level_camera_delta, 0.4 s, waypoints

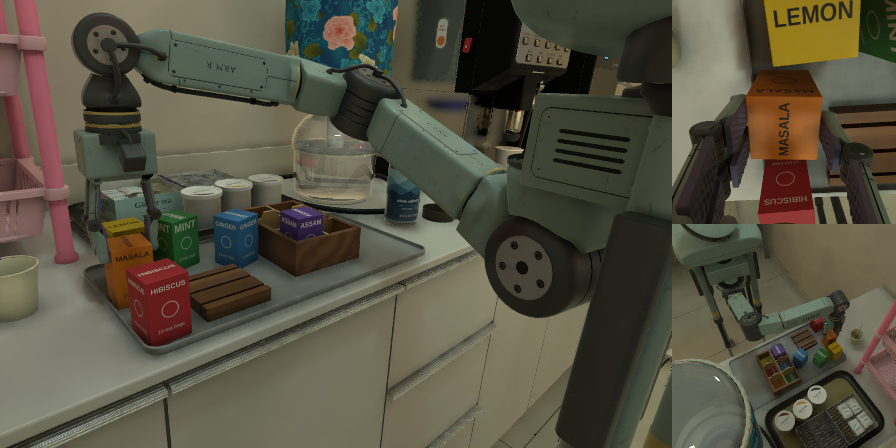R -273 230 556, 0 100 0, 78 0 62, 51. Base. Camera 320, 2 33 95, 100 -5 0

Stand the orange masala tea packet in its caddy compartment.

R500485500500500500498 B499500500
